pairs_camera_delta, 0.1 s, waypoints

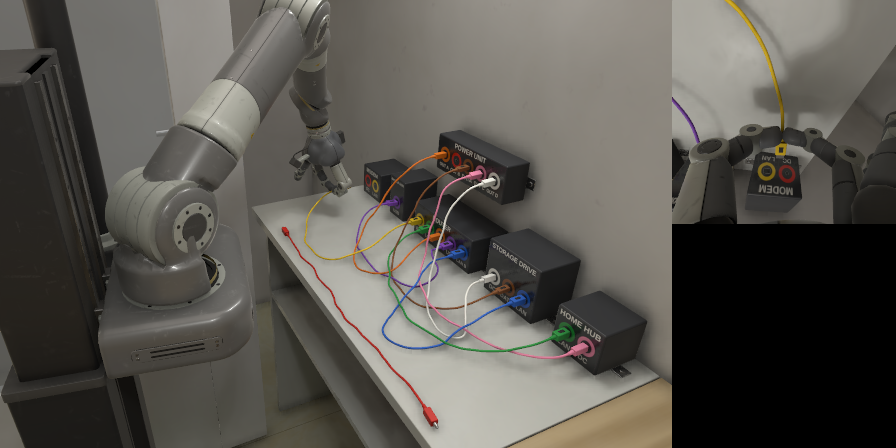R -6 -89 1435, 20 78 59, -59 -39 70, 0, tips 0 -14 158, 30 126 156, 0 8 160, -30 126 156. Camera 648, 0 -88 -47

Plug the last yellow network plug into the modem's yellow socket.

position x=+33 y=+0 z=+17 rotation rx=-0.1 ry=+9.6 rz=+4.3 thumb thumb_x=+0 thumb_y=+3 thumb_z=+0 middle middle_x=+0 middle_y=-5 middle_z=-3 ring ring_x=+0 ring_y=+0 ring_z=+0
